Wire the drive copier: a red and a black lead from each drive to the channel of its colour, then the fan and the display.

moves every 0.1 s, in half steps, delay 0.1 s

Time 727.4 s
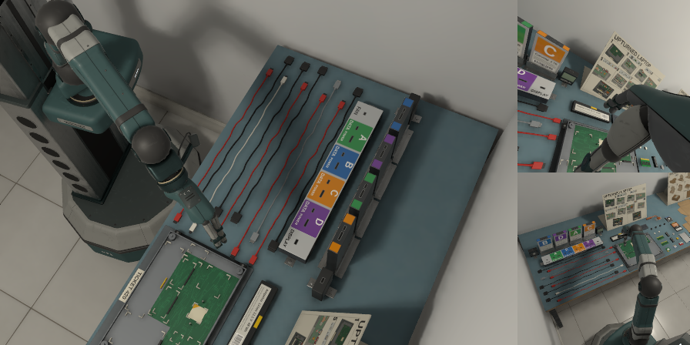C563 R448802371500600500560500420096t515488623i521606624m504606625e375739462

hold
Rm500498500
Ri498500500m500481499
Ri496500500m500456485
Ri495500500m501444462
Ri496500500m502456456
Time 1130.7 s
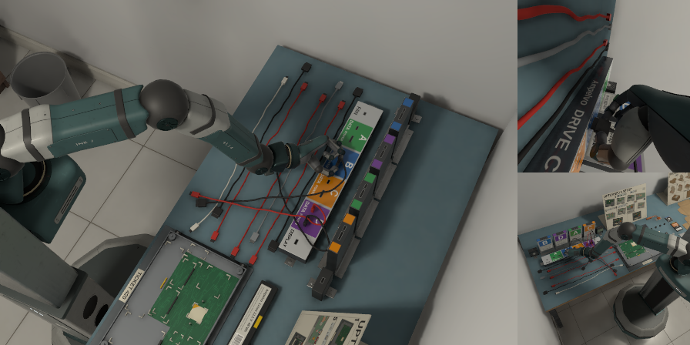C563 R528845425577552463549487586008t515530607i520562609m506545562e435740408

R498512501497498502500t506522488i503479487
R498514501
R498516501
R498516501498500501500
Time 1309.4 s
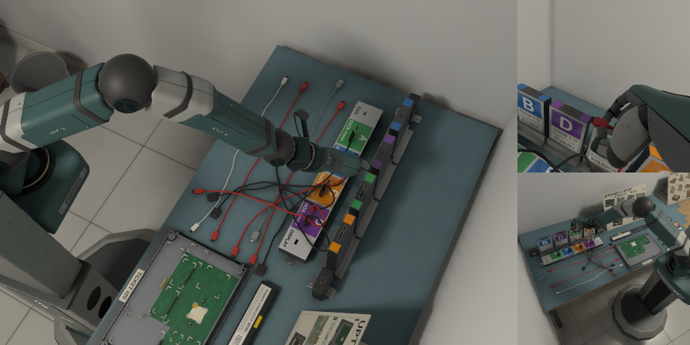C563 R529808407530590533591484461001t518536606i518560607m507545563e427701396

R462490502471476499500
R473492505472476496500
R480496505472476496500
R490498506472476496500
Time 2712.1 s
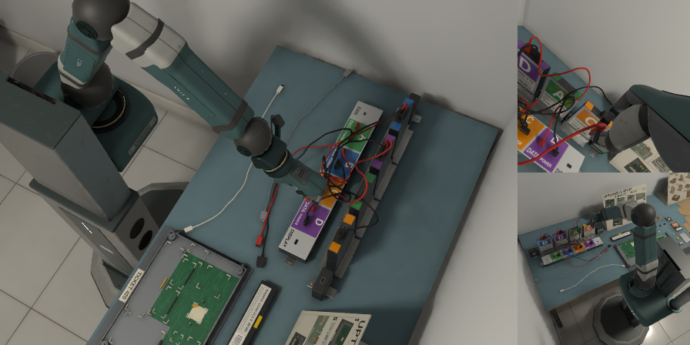C563 R505799382501600502588500452000t515536624i516554625m506545563e418689423

hold
hold
hold
hold
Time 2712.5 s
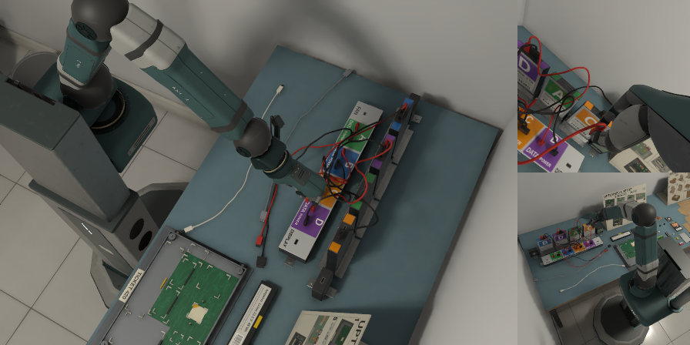C563 R505799383501600502588500452000t515536624i516554625m506545563e418689423

R541492484499500498500
R580486468497498497500
R594498460497498497500
R585516462
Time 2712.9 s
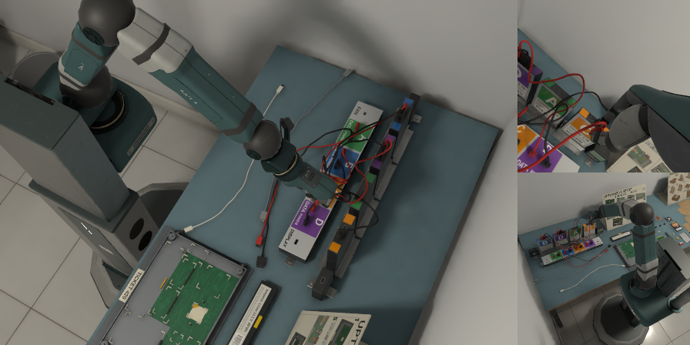C563 R516798378502600501588499453000t515536624i516554625m506545563e426694419

R556540470
R525560477499502498500
R505560483
R497544490500502497500
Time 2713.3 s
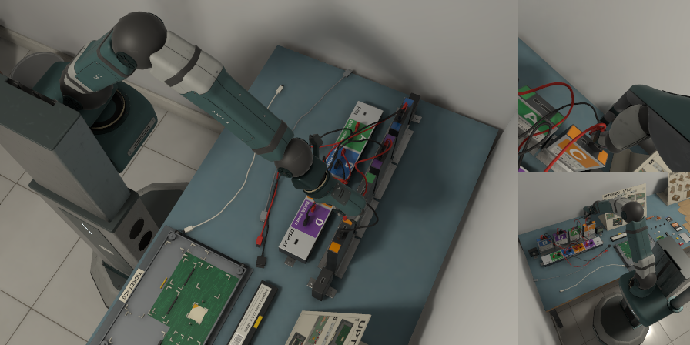C563 R526807372502600500588498453000t515536624i516554625m506545563e435703414

R496524495
hold
R499500498499500498500
hold
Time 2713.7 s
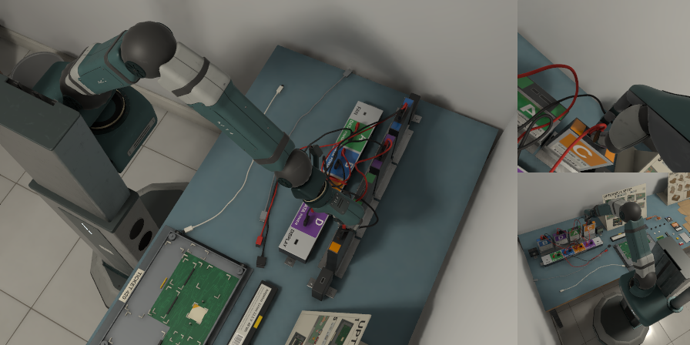C563 R526812371503600500588497452000t515536624i516554625m506545563e436704413

hold
R503502500
R506506498
R504506499
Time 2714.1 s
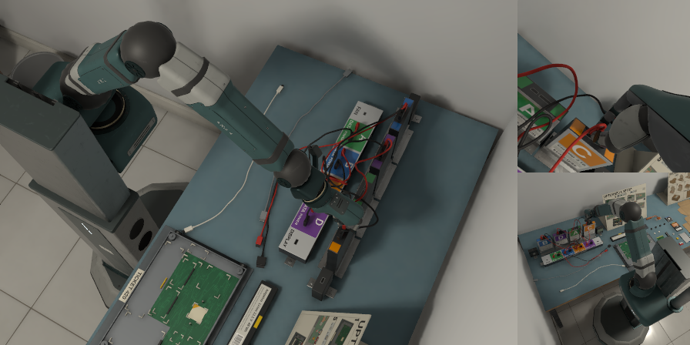C563 R526812371504600500588497452000t515536624i516554625m506545563e437705413

R500506500
hold
hold
hold
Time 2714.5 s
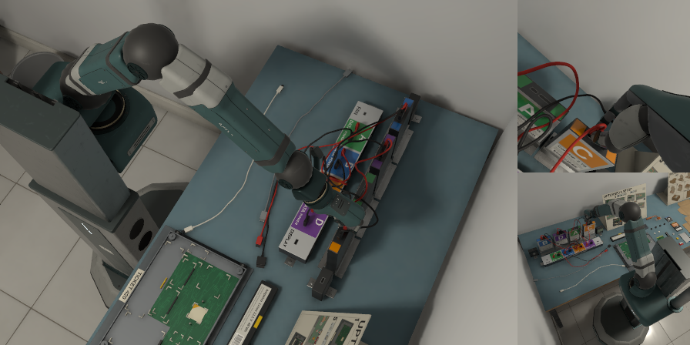C563 R526813371504600500588497452000t515536624i516554625m506545563e437705413

R501500502
R501502502
R500504500
R500504500
R500504500
hold
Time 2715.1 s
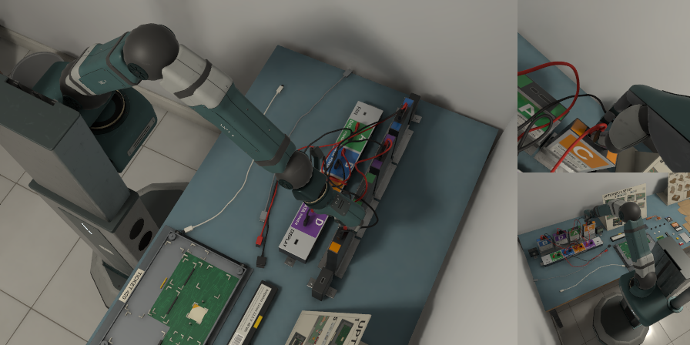C563 R526813371504600500588496452000t515536624i516554625m506545563e437705413

hold
R500500500
R500498500
R497496500
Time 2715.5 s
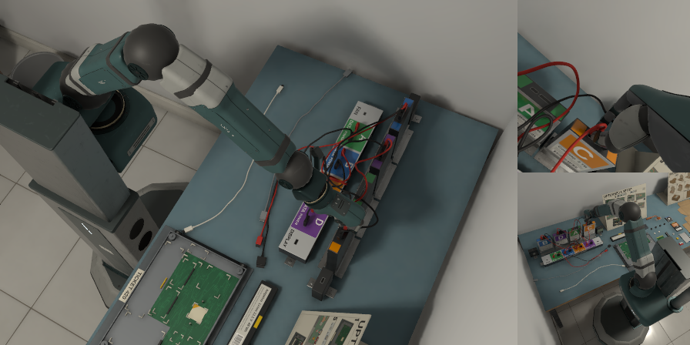C563 R526813371504600500588497452000t515536624i516554625m506545563e437705413

R494496502
R496500501
R498502501
hold
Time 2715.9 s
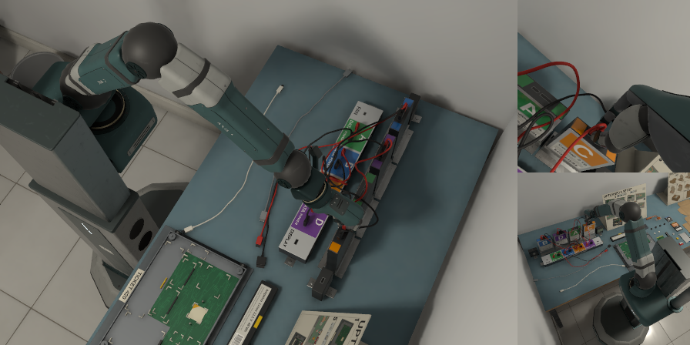C563 R526813371504600500588497452000t515536624i516554625m506545563e437705413

hold
R500502500
hold
R500504500
R500506500
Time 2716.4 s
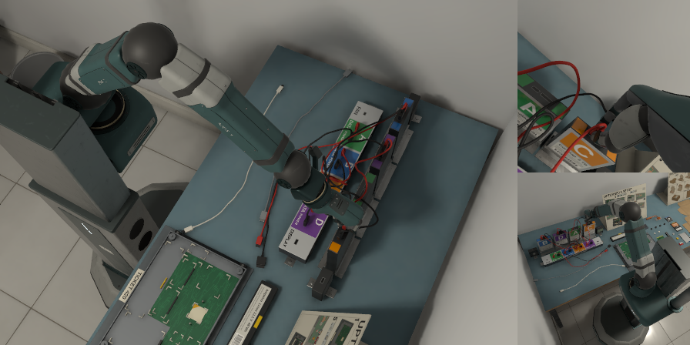C563 R526813371504600500588497452000t515536624i516554625m506545563e437705413

R500506500
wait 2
R500500500
R500498500
R502496499
